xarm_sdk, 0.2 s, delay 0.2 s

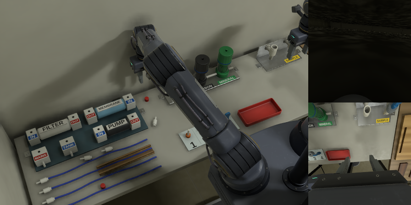R 371 -271 224, 0 0 -100, 0 -100 0, 60. L 560 271 143, 0 0 -100, 0 -100 0, 36. Base. Camera -338 638 1281, 55 -24 -80, -41 -91 0
right.set_servo_cartesian([371.3, -271.5, 223.6, -179.8, 0.2, 0.2])
right.set_gripper_position(467)
left.set_servo_cartesian([560.3, 270.7, 142.8, 179.9, 0.2, 0.2])
left.set_gripper_position(278)
base.move(0.0, 0.0, 0.0)

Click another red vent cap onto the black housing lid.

right.set_servo_cartesian([371.2, -271.7, 223.4, -179.8, 0.2, 0.2])
left.set_servo_cartesian([559.4, 272.4, 77.3, 180.1, 0.2, 0.2])
base.move(0.0, 0.1, 0.0)
